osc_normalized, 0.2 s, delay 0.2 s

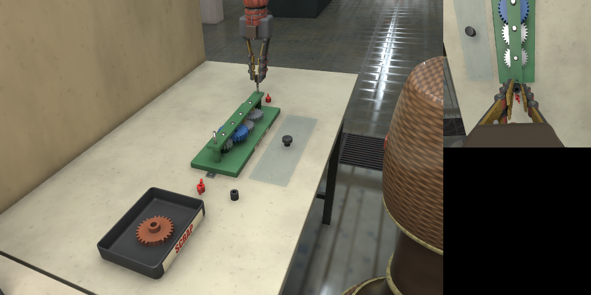R 635 -101 144, 1 0 -100, 98 18 1, 17. Base. Camera 83 808 571, 52 -65 -55, -81 -58 -8

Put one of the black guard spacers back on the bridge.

[-0.001, 0.000, -0.028, 0.000, 0.000, 0.000, 0.85, 0.000, 0.000, 0.000]
